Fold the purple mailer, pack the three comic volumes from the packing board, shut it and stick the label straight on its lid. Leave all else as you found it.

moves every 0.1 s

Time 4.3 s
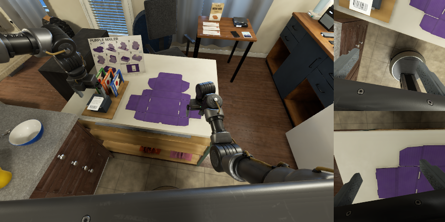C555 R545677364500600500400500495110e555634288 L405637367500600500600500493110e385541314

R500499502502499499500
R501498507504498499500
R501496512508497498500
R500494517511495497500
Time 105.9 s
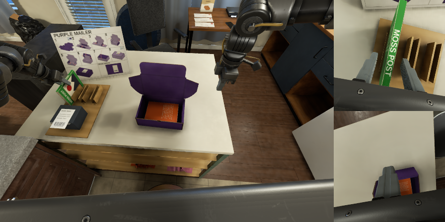C555 R556613356500600499487499401000e603523321 L353643396503591542600500492044e381563311

hold
hold
L500500500500500500460
L501500501500500500460
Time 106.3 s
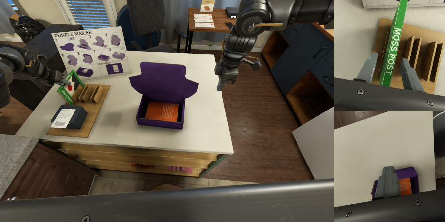C555 R556613356500600500487500401000e603524322 L353643397503591542600500492036e382564313

L501500501500500500460
L500499500500500500471
hold
hold
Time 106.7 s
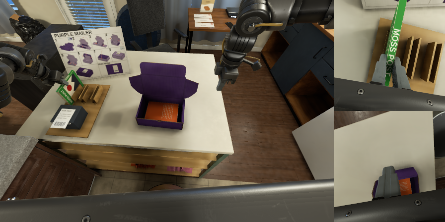C555 R556613356500600500487500401000e603524321 L353643397503591542600500492012e382564313

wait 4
L499499499
hold
hold
L500498499
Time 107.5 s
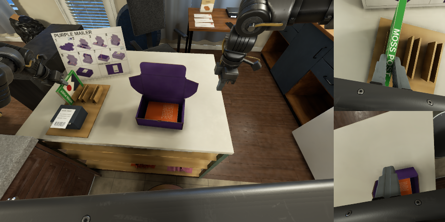C555 R556613356500600500487500401000e603524321 L353643396503591542600500492012e382564312

hold
hold
L501477499
L503455497
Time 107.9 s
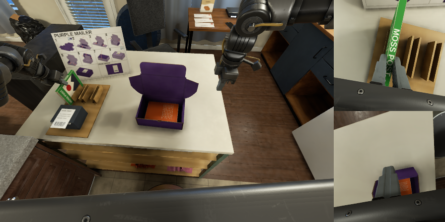C555 R556613356500600499487499401000e603524321 L353640396503591542600500492012e380561311

L511445490
L522452481500502500500
L531464478501507500500
L537478480502513500500
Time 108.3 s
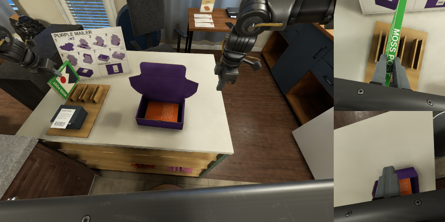C555 R556613356500600500487500401000e603524322 L361621391504590542599501489012e366546301

L540491484502521501500
L542497487503528501500
L545499489503531501500
L547499489504532502500
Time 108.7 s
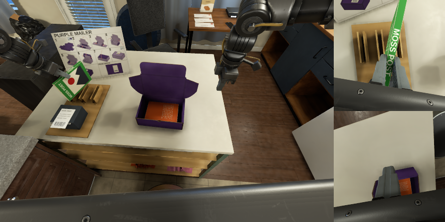C555 R556613356500600499487499401000e603524321 L377619385517589542590504456012e361544294

L547499488504532502500
L547499488504532502500e502495502
L546499489503531502500e506492506
L546500490503531502500
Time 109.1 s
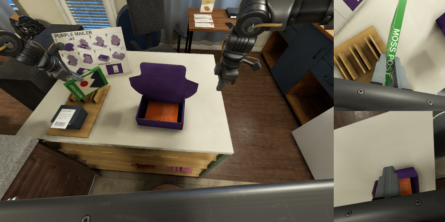C555 R556613356500600500487500401000e603524322 L396619380532588536562510422012e362543295

L545500491503531502500
L545499491504531502500
L544499490505529502500
L544499487507525502500
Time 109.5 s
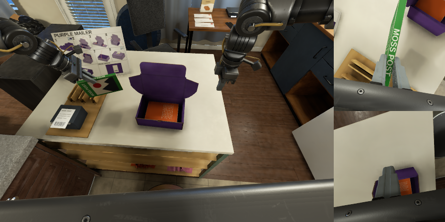C555 R556612356500600500487500401000e603524321 L414619376542587525523516404012e367541300

L547500483510519502500
L551501479514514502500
L551503476516511502500
L551503476516511501500
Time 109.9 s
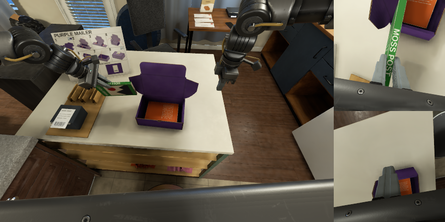C555 R556612356500600500487499401000e603524321 L434619368544584531501534406012e366542300

L553504477516511501500e504507505
L554505479515509501500
L555506482512506500500
L556504486510503499500
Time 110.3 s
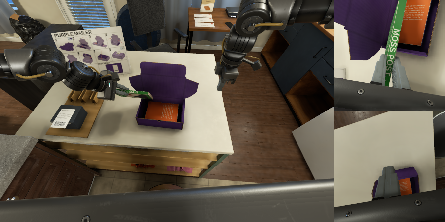C555 R556612356500600500487499401000e603523321 L455621360548577542489552416012e370546304

L557504487509501498500
L556504488509500498500e535513528
L556504488509500498500e540512527
L552504489509500499500
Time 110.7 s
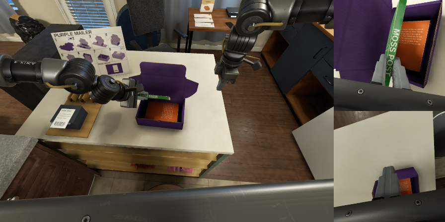C555 R556612356500600500487500401000e603523321 L478623355549570551490563423012e385551315

L535503492506500499500
L514501497
hold
hold
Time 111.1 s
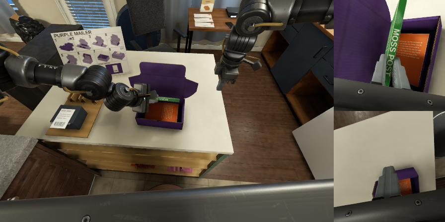C555 R556612356500600500487500401000e603523321 L487624353550567554490567426012e392554319

hold
hold
hold
L501500500
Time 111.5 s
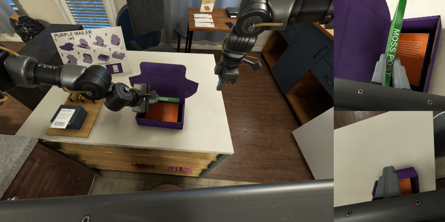C555 R556612356500600500487500401000e603523321 L487624353550567554490567426012e392554319

hold
hold
L500499500
hold
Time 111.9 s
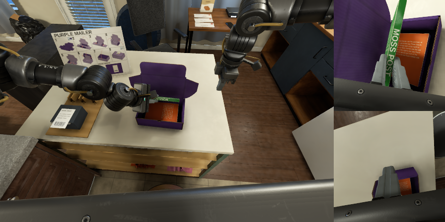C555 R556612356500600500487500401000e603523321 L487625353550567554490567426012e392554319

hold
L501514505
L501529510
L501538512500501499500
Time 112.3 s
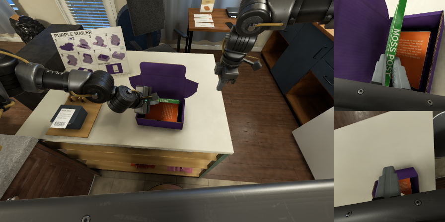C555 R556612356500600500487500401000e603523322 L488632356550568554490567426012e392559319

L500535512
L500527509
L500517505501500500523
L501508503500500500500
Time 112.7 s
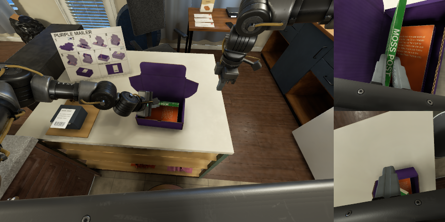C555 R556612356500600500487500401000e603523321 L488642359551567554490567426012e393569318

L500504502498500500540
L500501504497498502540
L499501504496497504540
L501501505495496505537
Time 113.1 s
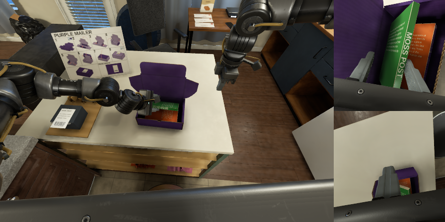C555 R556612356500600500487500401000e603523321 L488643361547571552489563423064e396567319

L500502505494496506540
L500503506493495508529
L499505506491495509524e528483512
L500507505490495509500e532485511
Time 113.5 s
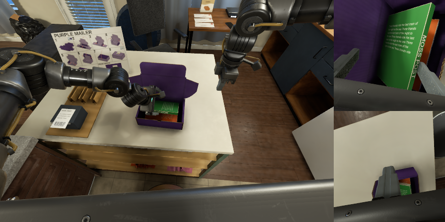C555 R556613356500600500487500401000e603524322 L488645363536581546488553416110e405562324

L499510503489495510500
L499515501489495512500
L498518499488495513500
L498519498487496513500
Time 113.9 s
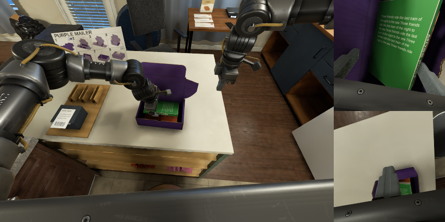C555 R556613356500600500487500401000e603524322 L487651363519592534487536408110e419559327

L498519497487496512500
L498519497488497511500
L499517498489498510500
L499516498490499507500
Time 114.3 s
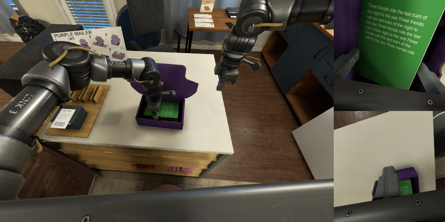C555 R556613356500600500487500401000e603524322 L487658362504598518487518403110e434561328

L500514498490499504500
L499509497493500502500
L499501495
L499484495499500500500
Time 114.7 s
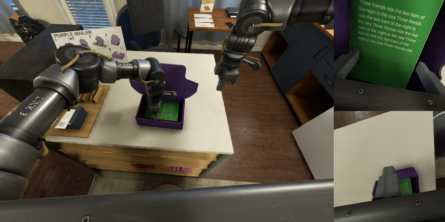C555 R556613356500600500487499401000e603524321 L486661361501600509487509401109e439564327

L499470496
L500475498
L500490498
hold
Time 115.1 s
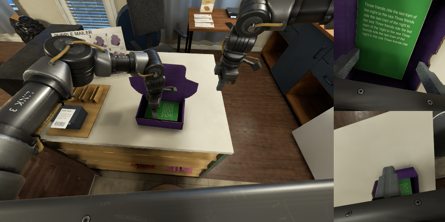C555 R556613356500600500487500401000e603524322 L486653360501600509487509401109e437558328

hold
hold
hold
hold
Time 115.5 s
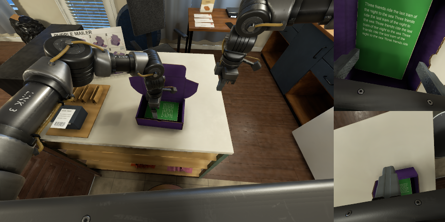C555 R556613356500600500487500401000e603524322 L486653360501600509487509401109e437558328

hold
hold
L488480496500498500500
L475462493500494499500
L459460493502485498500
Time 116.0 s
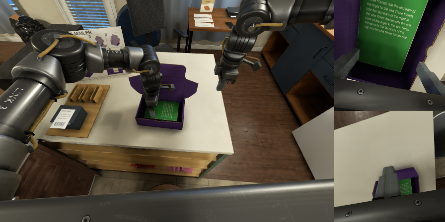C555 R556613356500600499487499401000e603524321 L482646359501600509490509401109e430553328

L447472494502478497500
L440480496502475497500
R497498501500500501500 L441483498502475497460e443488486
R483485506501500506500 L452486500500470497460e459481487
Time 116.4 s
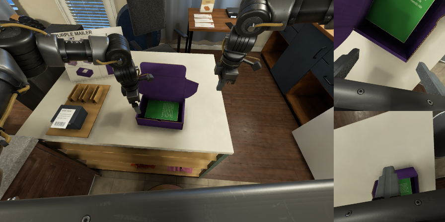C555 R556613356499600500487499401000e603524321 L460636357502599513523513403109e407547325

R468471511502500512500 L465488501498465497460e477484491
R459462515503501516500 L474488502497462498460e487486494
R457462515502501518500 L479490503497462498460e494486496
R456463515502500518500 L480491504497462498460e498484497
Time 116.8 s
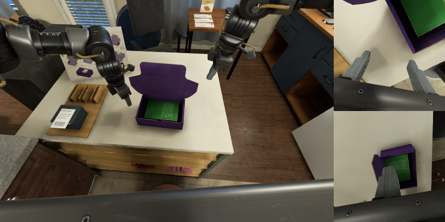C555 R541599361480598503486500401000e602520321 L448632358499599511568508427064e400541322

R455465516502500517500 L481491505497461498460e497488497
R452474518502500512500 L481491505497461498460e495493497
R449485519501500506500 L482492505496462497465e497490497
R447494519 L484493507496462497500
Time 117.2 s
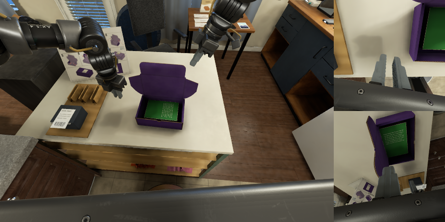C555 R522588368464593505487500401000e594519324 L440628360498600505596503473006e398536320

R446497520 L487493509497462498500
R447499520 L490494509498461498500e501498500
R449500520 L493493510498461499500e505495501
R453507518 L495493512499462499500e506498502
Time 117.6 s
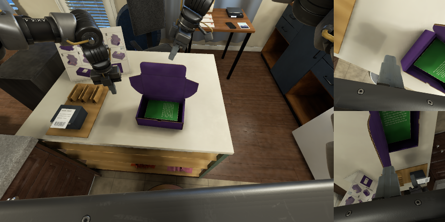C555 R501588377463593504487499401000e571519329 L436625364500600501596500527000e399535320

R458513516 L497495514500462500500e508499503
R474512510 L499496516500461500500e513499505
L502496518500461500500e516500506
L505496518500462500500e518501506
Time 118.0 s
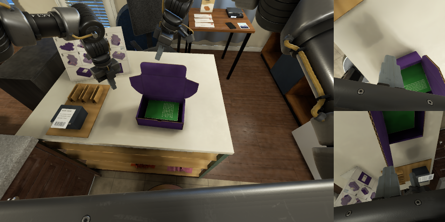C555 R489591381464593505487500401000e557523330 L436624370500600500569500573000e404535322

L508496518500461500500e521502507
L507496518500461500500e522503507
L504498517500464500500e520504506
L501499511501477500500e513502504
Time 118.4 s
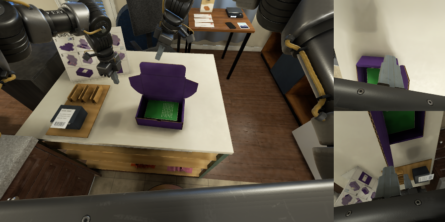C555 R489591381463593505487500401000e557522330 L437622378500600500522500598000e411536325

hold
L500499500
L500499499500500500500
hold
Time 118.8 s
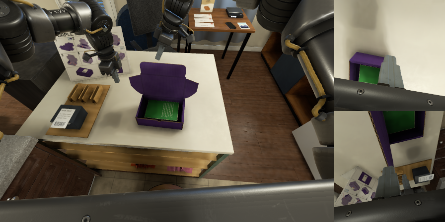C555 R489591381463593505487500401000e557522330 L438622379500600500513500599000e413536325

hold
R500508502
R500515503
R500517502
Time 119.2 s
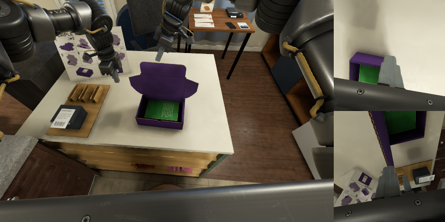C555 R489594382463593505487500401000e557524331 L438622379500600500513500599000e413536325

R500513500
R499509492
R498508484
R498510481500501500500
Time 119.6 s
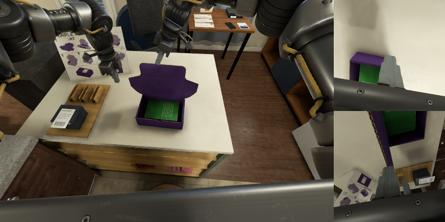C555 R489597379463593506487501401000e559526332 L438622379500600500513500599000e413536325

R498514481 L500501502
R498518480499500500500e513506502
R498524480
R498531480
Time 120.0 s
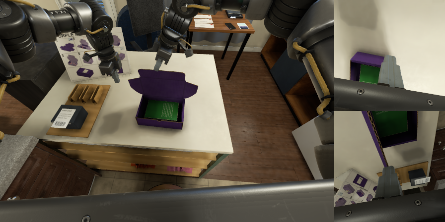C555 R487599371462592506486501401000e565527333 L438622379500600500513499599000e413536326

R498535482
R498532484
R498528486
R499526491
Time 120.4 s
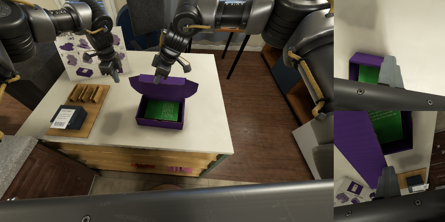C555 R487611363463593505486500401000e567534333 L438622379500600500513500599000e413536325

R500524496
R500523503
R501522507
R501519510
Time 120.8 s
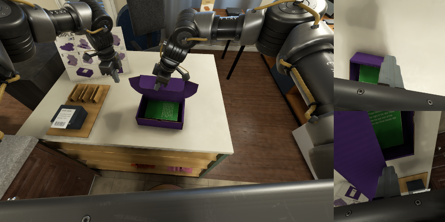C555 R487620363463593505486500401000e567540335 L438622379500600500513500599000e413536325

R501515508
R500502501
R500489492e503488498
R502476484e509480497
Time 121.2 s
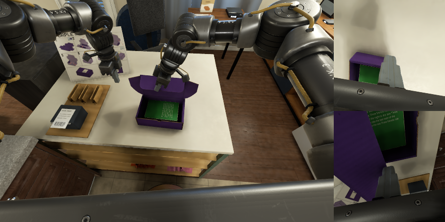C555 R487621364463593505486500401000e567540334 L438622379500600500513500599000e413536325

R509472479500500499500
R528480482499500495500
R549496487498500490500
R560503492498500488500
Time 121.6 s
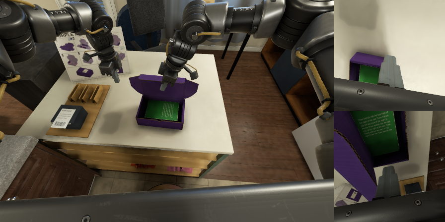C555 R497614357469595505486500401000e575533333 L438622379500600500513500599000e413536325

R563506493498500487500e526487493
R562506493498500486500e523486492
R562507495498500486500e520490493 L500500500
R560510501498500488500e521497494 L504503505
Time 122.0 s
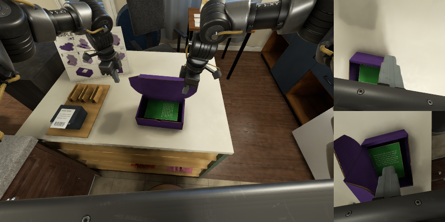C555 R522616354486599503486501401000e585528330 L438622379500600500513500599000e413536325

R558514508498500490500e521501495 L508506512
R553518520498500492500e512506498 L511508515
R545520531499500493500 L511508516
R527519543500500495500 L510509515
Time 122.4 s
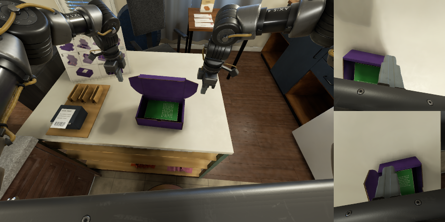C555 R543623361498600500486500401000e591531328 L441625384500600500513500599000e422540327

R510516547 L508507515
R500510534 L505505509
L502502504
hold
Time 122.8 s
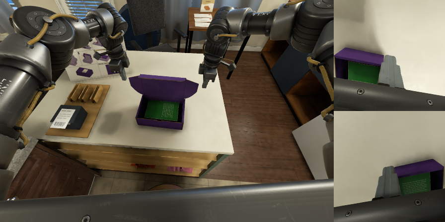C555 R546627374500600500486500401000e584535331 L444627388500600500513500599000e431544327

hold
hold
hold
hold
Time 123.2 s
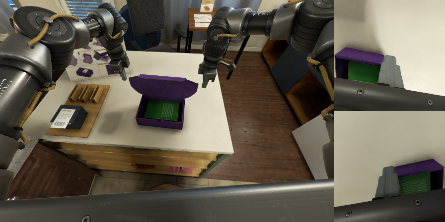C555 R546627374500600500486500401000e584535331 L444627388500600500513500599000e431544328

R499500501 L499500501
hold
L500500500
hold
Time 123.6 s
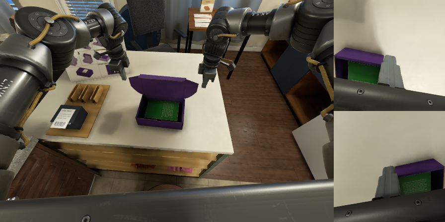C555 R546627374500600500486500401000e584535331 L444627388500600500513500599000e432544328

R500501500
L500500500
R496500500 L504500498
R490500500 L510500496
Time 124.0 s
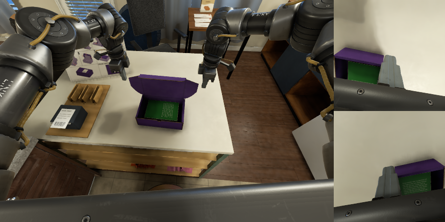C555 R545627374500600500486500401000e583535331 L444627388500600500513500599000e432544328

R486500500 L513500495
R487500501 L512500497
R491500498 L508500496
R494500493 L505500491
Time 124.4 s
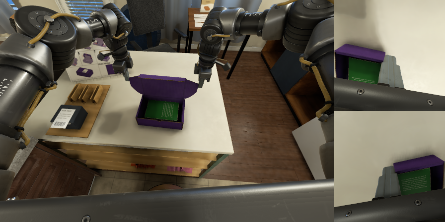C555 R541627374501600500486500401000e580535332 L448627387500600500513500599000e432543328

R492501488500499501500 L506500486500501500500
R490501485 L507501484
R487501484e502497499 L509500482
R485501484 L512500482
